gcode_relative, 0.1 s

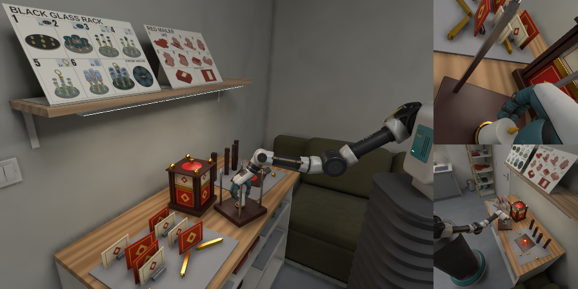R 657 -219 87, 0 0 -100, 90 44 0, 35, tips 16 22 125, 24 71 126, 6 73 125, -10 40 65, -22 40 58. Base. Camera 623 836 724, 14 -93 -33, -99 -15 0

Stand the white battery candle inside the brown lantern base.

G91 G1 X0.6 Y0.3 Z-0.6 A-0.6 B-0.6 C0.0 S32.4
